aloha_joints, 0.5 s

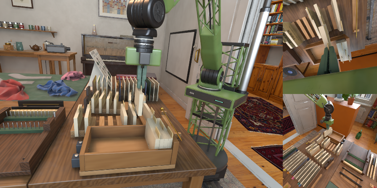R joints -8 37 92 0 52 -48, 888 113 192, 0 -1 -100, -83 56 0, 2. Torso joints 577. Base. Camera 1241 493 346, -65 -69 -31, -74 67 7
[-0.137, 0.637, 1.607, -0.008, 0.903, -0.833, 0.02, 0.577, 0.000, 0.000, 0.000]

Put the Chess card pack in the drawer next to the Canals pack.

[-0.225, 0.700, 1.465, 0.001, 0.978, -0.787, 0.00, 0.577, 0.000, 0.000, 0.000]
